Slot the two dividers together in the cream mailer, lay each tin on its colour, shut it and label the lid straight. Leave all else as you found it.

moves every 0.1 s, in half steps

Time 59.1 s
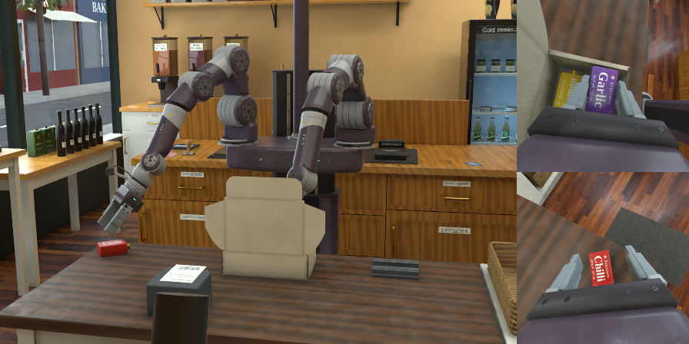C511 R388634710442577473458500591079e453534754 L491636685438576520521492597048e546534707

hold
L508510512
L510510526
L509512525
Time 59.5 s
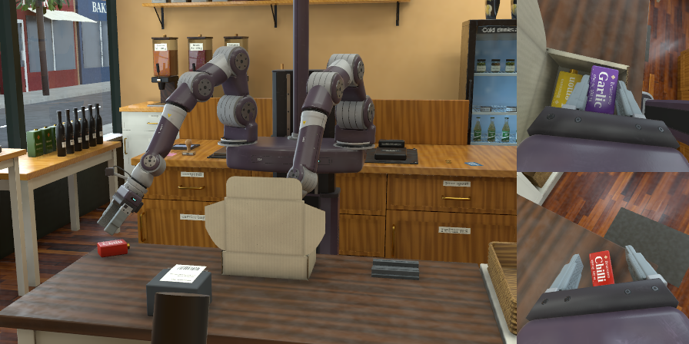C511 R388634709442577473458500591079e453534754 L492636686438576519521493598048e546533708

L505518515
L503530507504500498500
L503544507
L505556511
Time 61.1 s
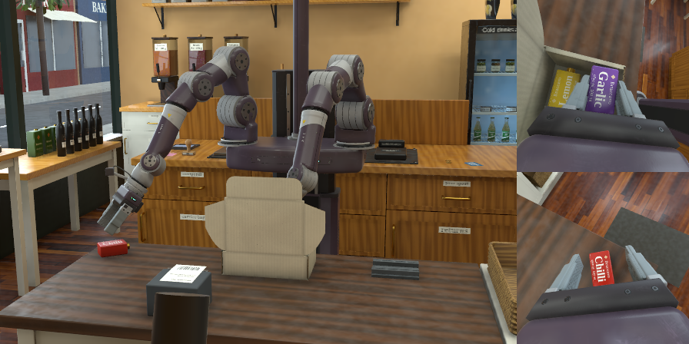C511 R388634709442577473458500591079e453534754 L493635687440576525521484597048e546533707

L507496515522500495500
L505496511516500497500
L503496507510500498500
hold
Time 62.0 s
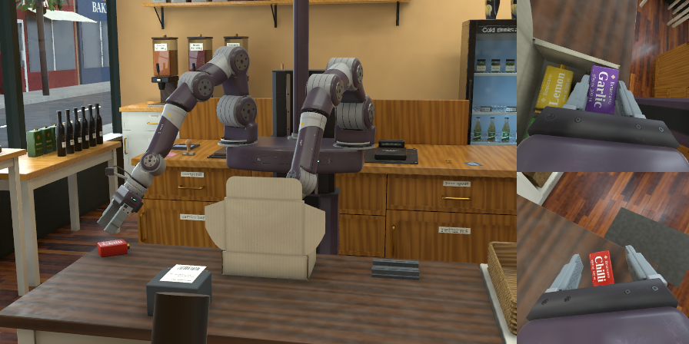C511 R388634709442577473458500591079e453534754 L493635689442574534520473594048e545535704

L502508499501500502500
L502508499
L501504497496500502500
L500502491492500501500
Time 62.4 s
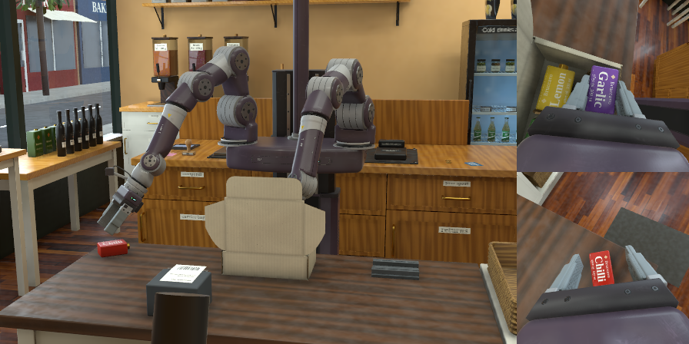C511 R388634709442577473458500591079e453534754 L493636688441573533521474594048e545536703

L500504485486500502500
L499508483477500504500
L497512484476500504500
L499508487482500504500
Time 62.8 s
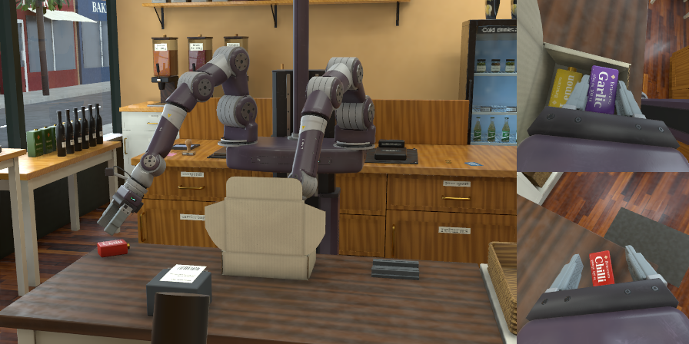C511 R388634709442577473458499591079e453534754 L492638684439576523522488597048e545536705

L501502493490500502500
L501498497496500502500
L502498499
L503498501498500501500
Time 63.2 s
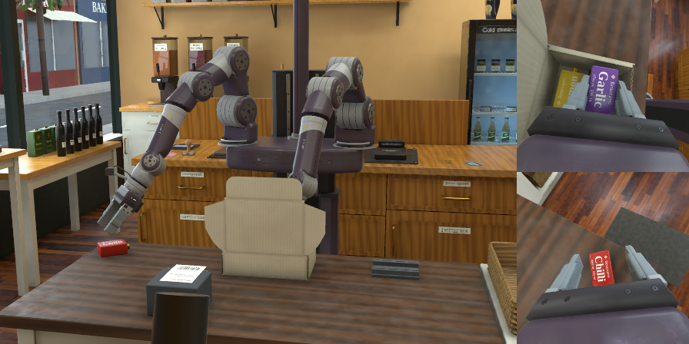C511 R388634709442577473458500591079e453534754 L492639683438576521522491597048e545537705

L504498509
L506498517498500501500
L506498517
L506500517498500501500
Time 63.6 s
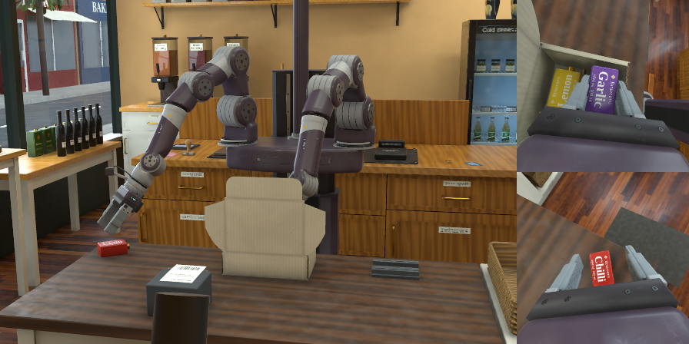C511 R388634709442577473458500591079e453534754 L492639686438576519522493597048e546536707

hold
hold
hold
L502502499
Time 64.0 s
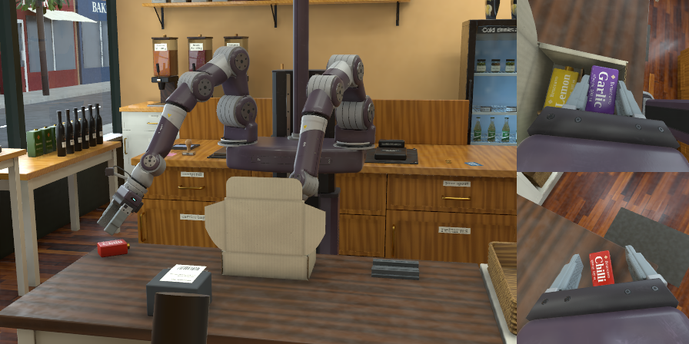C511 R388634709442577473458500591079e453534754 L492639687438576519522493597048e546535707

L503504497501500497500
L503508497
L502510499
L502510499
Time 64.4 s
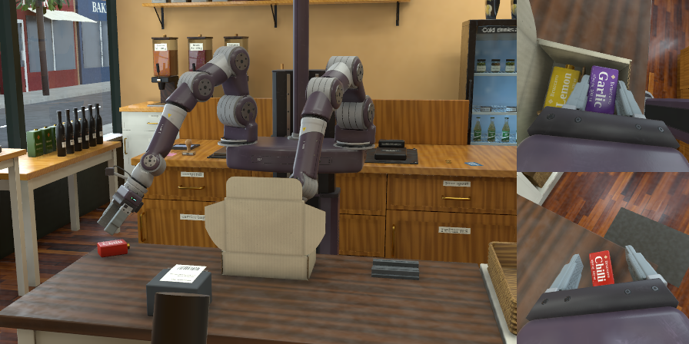C511 R388634709442577473458500591079e453534754 L493641686439577520522492597048e545537706

L500512500
L502510499
L503514501
L503514501
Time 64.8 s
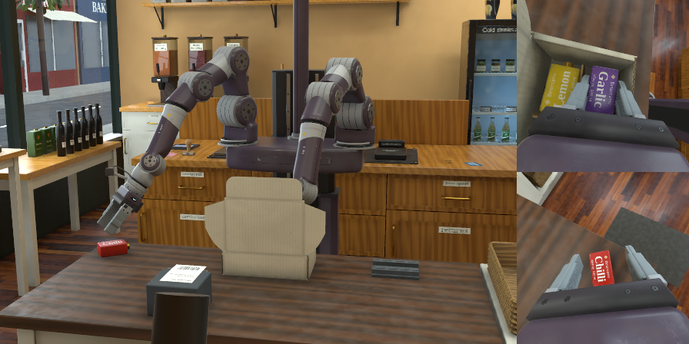C511 R388634709442577473458500591079e453534754 L492644686439577520522492597048e545540706

L503512501498498501510
L502510504500500500503
hold
hold
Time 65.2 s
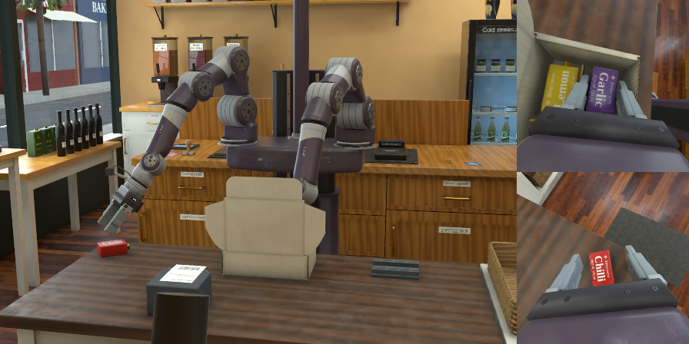C511 R388634709442577473458500591079e453534754 L492645685438577518522495598051e545541706

hold
hold
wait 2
R521498502 L510492507
R536498501 L515472504504500500503
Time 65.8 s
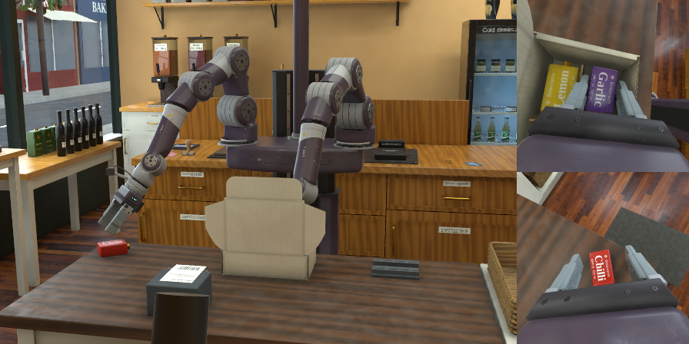C511 R390634710442577473458500591079e453534754 L493644686439577518522494597051e545540706

R536494501498498501500 L519452498
R530496504 L524442496503498501500
R517498503 L541442488502492499500
L563450478502486499500
